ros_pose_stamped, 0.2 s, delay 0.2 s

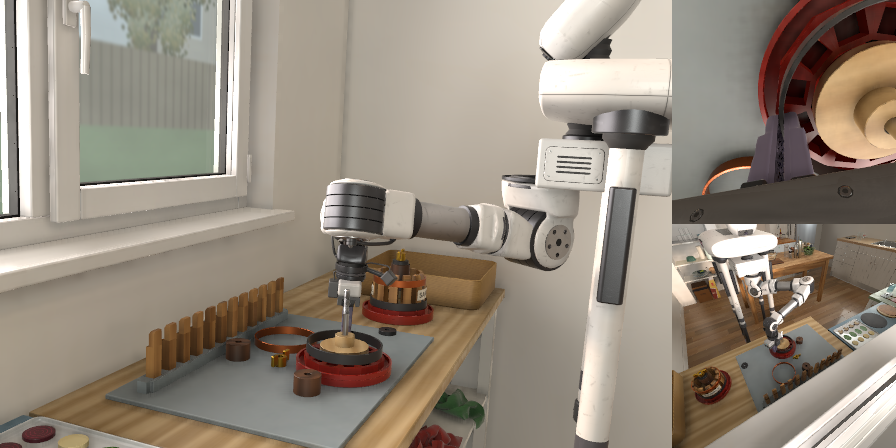R 618 -76 67, 3 1 -100, -34 94 0, 3. Base. Camera 147 1206 494, 36 -92 -14, -93 -37 5
pose: {position: {x: 0.6182, y: -0.0759, z: 0.0671}, orientation: {x: -0.173, y: 0.985, z: 0.001, w: 0.017}}
gripper: {position: 0.0034}
base: {forward: 0.0000, left: 0.0000, turn_left: 0.000}

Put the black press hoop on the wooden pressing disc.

pose: {position: {x: 0.6178, y: -0.0760, z: 0.0614}, orientation: {x: -0.174, y: 0.985, z: 0.004, w: 0.020}}
gripper: {position: 0.0003}
